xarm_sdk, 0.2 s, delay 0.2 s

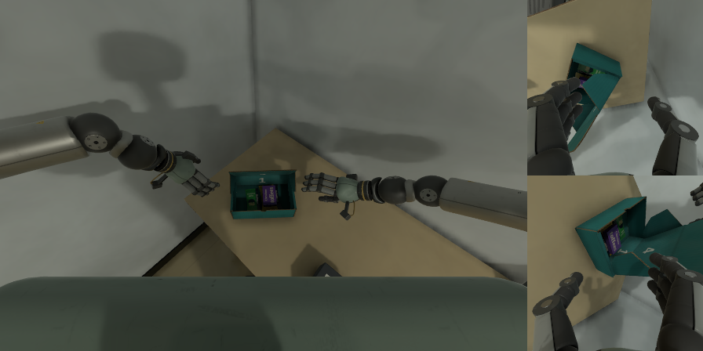R 453 -181 164, 31 73 -61, 10 61 79, 98, tips 0 -58 145, 23 57 147, 0 57 147, -23 58 147. L 481 198 231, 33 -35 -88, 86 49 13, 99, tips 0 59 145, 23 -58 147, 0 -58 147, -23 -58 147. Base. Head 0 57. Camera 123 1 776, 54 0 -84, 0 -100 0
right.set_servo_cartesian([453.3, -181.5, 163.6, 127.5, 6.7, 162.3])
right.set_gripper_position(660)
right.move_thumb(0.0, -58.4, 145.4)
right.move_index(23.0, 57.2, 147.0)
right.move_middle(0.0, 57.3, 147.0)
right.move_ring(-23.0, 57.8, 146.8)
left.set_servo_cartesian([480.9, 198.4, 230.8, 171.7, 27.4, 115.9])
left.set_gripper_position(666)
left.move_thumb(0.0, 59.0, 145.0)
left.move_index(23.0, -57.7, 146.5)
left.move_middle(0.0, -57.6, 146.6)
left.move_ring(-23.0, -57.5, 146.7)
base.move(0.0, 0.0, 0.0)
head.move(0.0, 57.0)

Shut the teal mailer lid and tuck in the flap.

right.set_servo_cartesian([473.8, -174.0, 159.8, 118.4, -23.4, 164.9])
right.set_gripper_position(669)
right.move_thumb(0.0, -59.4, 145.3)
right.move_index(23.0, 57.3, 146.9)
right.move_middle(0.0, 56.9, 146.9)
right.move_ring(-23.0, 57.5, 147.1)
left.set_servo_cartesian([521.7, 194.1, 261.0, 177.6, 6.2, 96.5])
left.set_gripper_position(676)
left.move_thumb(0.0, 60.0, 144.9)
left.move_index(23.0, -57.4, 146.4)
left.move_middle(0.0, -58.0, 146.5)
left.move_ring(-23.0, -57.3, 146.7)
base.move(0.1, -0.1, 0.0)
